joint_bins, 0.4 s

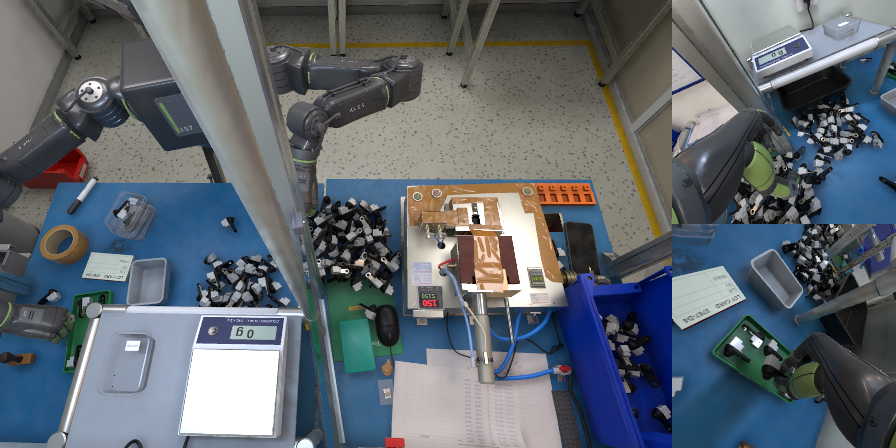R joints 77 62 -70 68 104 -84 -86, 518 -433 80, 15 -24 -96, 7 97 -23, 0, tips 15 38 125, 16 55 126, 6 44 68, -10 41 60, -21 40 55. L joints 105 65 -79 126 87 -71 62, 421 168 247, -4 -29 -96, -99 15 -1, 41, tips 15 -8 117, 15 -85 118, 6 -44 74, -10 -40 66, -22 -39 60. Torso joints 445. Base. Camera 817 221 1014, -41 6 -91, 22 98 -3

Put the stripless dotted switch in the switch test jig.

131 135 131 140 130 126 143 1 128 128 128 128 128 128 128 128 128 128 128 128 128 128 128 128 128 128 128 128 128 128 108 128 128 128 128 128 128 128 128 128 128 128 128 128 128 128 128 128 128 128
